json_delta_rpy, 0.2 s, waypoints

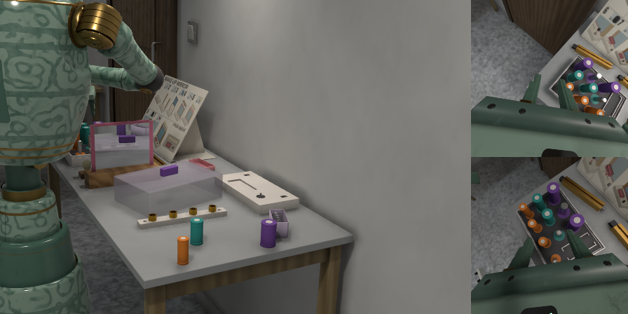R 449 84 180, 56 25 -79, 42 -91 1, 66. L 544 293 203, 60 -17 -78, -25 -97 1, 34. Base. Camera -1317 -1070 634, 91 29 -28, 31 -95 3

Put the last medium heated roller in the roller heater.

{"right": {"position": {"x": -5.0, "y": -50.3, "z": 21.5}, "rotation": {"roll": 0.1, "pitch": -0.5, "yaw": -5.0}}, "left": {"position": {"x": 0.0, "y": -0.5, "z": 0.2}, "rotation": {"roll": 0.1, "pitch": 0.0, "yaw": 0.0}}}
